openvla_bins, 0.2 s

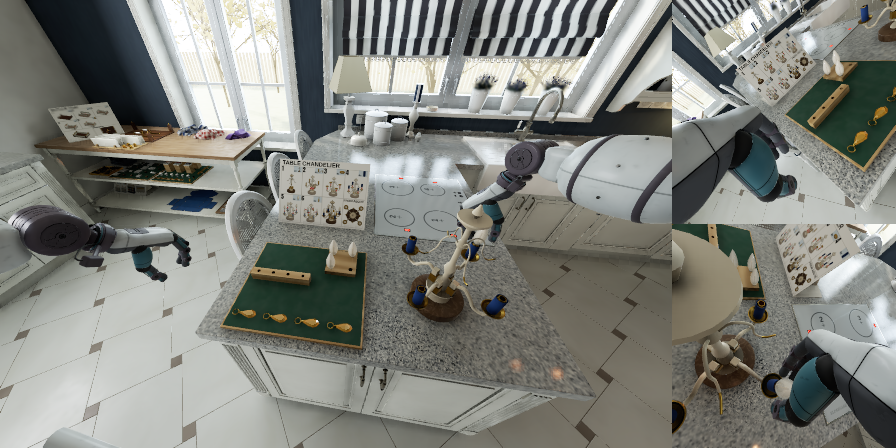R 453 33 702, 27 91 33, -57 -13 81, 42, tips 22 27 153, 30 89 154, 6 90 154. L -462 124 632, -1 77 64, -47 56 -69, 40, tips 22 -28 153, 30 -89 155, 6 -88 155. Base. Head 13 40. Camera 696, 0 -77 -64

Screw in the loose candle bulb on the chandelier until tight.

129 129 127 127 67 77 90 128 128 128 128 128 128 128 128 128 128 128 128 128 128 128 87 128 128 128 128 128 128 128 128 128 128 128 128 128 128
